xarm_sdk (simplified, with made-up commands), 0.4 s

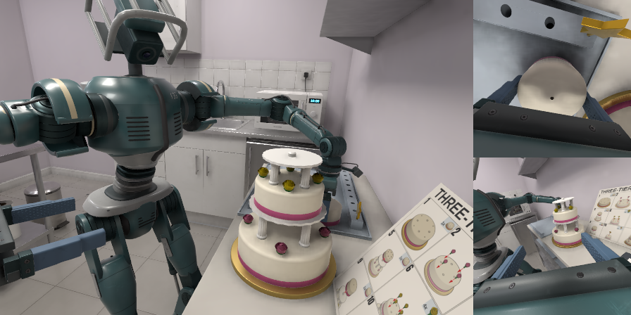R 394 -318 238, 8 99 -9, 100 -8 0, 110. L 512 338 36, 1 0 -100, 37 -93 0, 108. Base. Camera 757 -429 438, -59 75 -30, 77 63 4
right.set_servo_cartesian([393.6, -318.0, 238.3, 177.0, -84.8, 88.6])
right.set_gripper_position(850)
left.set_servo_cartesian([512.0, 337.9, 35.8, 179.8, -0.3, 22.0])
left.set_gripper_position(833)
base.move(0.0, 0.0, 0.0)

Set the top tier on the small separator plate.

right.set_servo_cartesian([393.7, -318.0, 238.3, 177.0, -84.8, 88.6])
left.set_servo_cartesian([512.0, 337.9, 47.3, 179.8, -0.3, 22.0])
left.set_gripper_position(751)
base.move(0.0, 0.2, 0.0)
